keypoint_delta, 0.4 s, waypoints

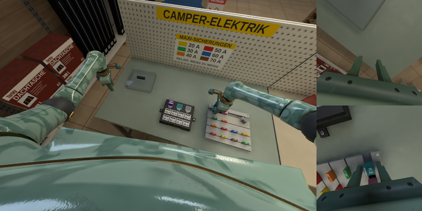R 363 651 322, -1 100 0, 30 0 95, 42. L -300 589 456, 0 100 0, 21 0 -98, 40. Base. Camera 685, 0 88 47, 100 0 0

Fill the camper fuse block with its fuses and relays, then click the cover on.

R500502499501499501501499501 L500500500 B500500500
